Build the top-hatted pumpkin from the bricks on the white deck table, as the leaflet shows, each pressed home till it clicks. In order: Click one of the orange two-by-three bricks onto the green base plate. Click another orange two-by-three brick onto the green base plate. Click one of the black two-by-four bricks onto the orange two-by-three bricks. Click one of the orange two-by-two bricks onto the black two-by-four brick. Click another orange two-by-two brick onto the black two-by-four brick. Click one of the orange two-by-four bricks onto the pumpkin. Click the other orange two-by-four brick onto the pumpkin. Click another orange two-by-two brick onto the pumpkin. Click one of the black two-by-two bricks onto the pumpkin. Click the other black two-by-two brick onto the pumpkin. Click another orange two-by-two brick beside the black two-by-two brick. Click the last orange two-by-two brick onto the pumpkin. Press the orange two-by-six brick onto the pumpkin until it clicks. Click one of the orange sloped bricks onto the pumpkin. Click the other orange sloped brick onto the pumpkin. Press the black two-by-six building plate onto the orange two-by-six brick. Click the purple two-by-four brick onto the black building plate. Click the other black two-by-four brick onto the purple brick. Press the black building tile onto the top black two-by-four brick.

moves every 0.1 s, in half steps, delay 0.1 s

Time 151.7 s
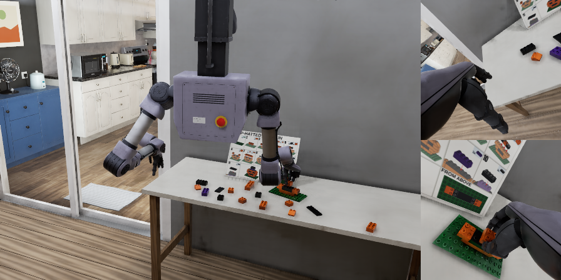C517 R615711744499600500564501577025t515526624i522566625m505566625r488542556l472540551e572662649 L434693735500600500482500402096t515512623i526395624m505394625r484394622l460398603e406646633

R498512499
R498512499
R498516496
R497518493497500501500
R498520492
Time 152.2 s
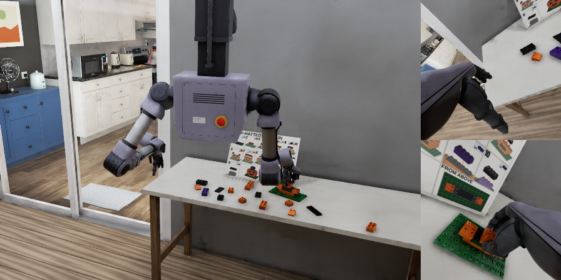C517 R615714744499600500565501576025t515526624i522566625m505566625r488542556l472540551e571662649 L434693735500600500482500402096t515512623i526395624m505394625r484394622l460398603e406646633

Rt505535486i498481494r500501500
hold
R495516492
hold
R497514493t504527491i499486496m500488496
R498508496t501509498i500495499m500496499
R499500497500500500500t500499500i500501500m500500501
R500500500m500501500
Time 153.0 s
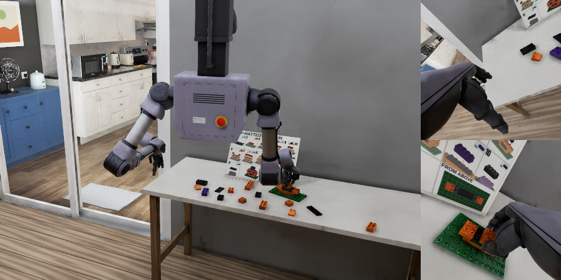C517 R615714745499600499565501576027t515524624i522566626m505567625r488543556l472540551e572662649 L434693735500600500482500402096t515512623i526395624m505394625r484394622l460398603e406646633

R500500500i500501500
R500500500t500500499m500501499
Rt500498500i500503500m500503500
Rt500494500i501507500m500507500r500499503l500499502
Rt500493500i501509500m500508500r500499505l501498505
Rt500496500i501506500m500505500r500499505l501497506
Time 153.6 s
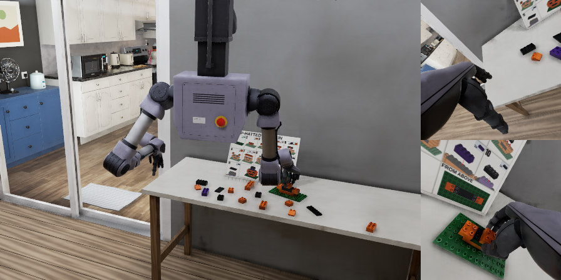C517 R615714744499600499565501576035t515521624i523570626m505571625r488543557l472540551e572662649 L434693735500600500482500402096t515512623i526395624m505394625r484394622l460398603e406646633

Rr500499505l500498505
Rr500499504l500499504
Rr500498504
hold
hold
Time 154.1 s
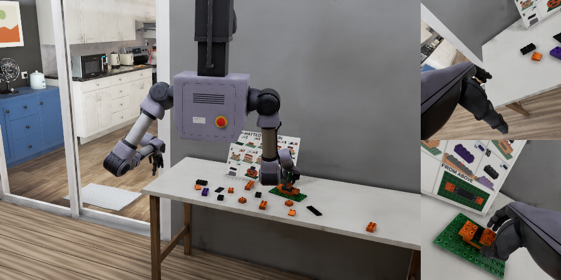C517 R615714744499600500565501576045t515517624i523576626m505576625r489541564l473537559e572662649 L434693735500600500482500402096t515512623i526395624m505394625r484394622l460398603e406646633

R501488498
R505474496500504500500
R518466481500510500500
R537468462500518500500
R561480436500530500500
